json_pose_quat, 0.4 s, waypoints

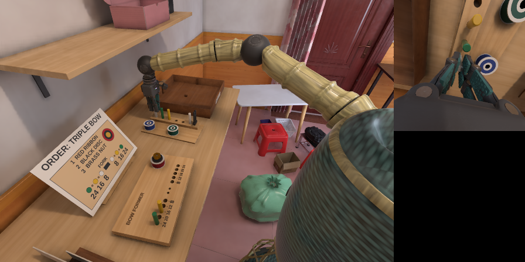R 951 13 83, -1 0 -100, -50 87 0, 9. Base. Camera 125 431 646, 59 -51 -63, -66 -75 -2
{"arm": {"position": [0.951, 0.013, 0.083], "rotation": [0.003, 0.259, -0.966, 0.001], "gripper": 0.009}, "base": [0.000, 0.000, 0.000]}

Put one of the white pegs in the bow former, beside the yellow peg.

{"arm": {"position": [0.951, 0.012, 0.087], "rotation": [0.002, 0.258, -0.966, 0.001], "gripper": 0.000}}
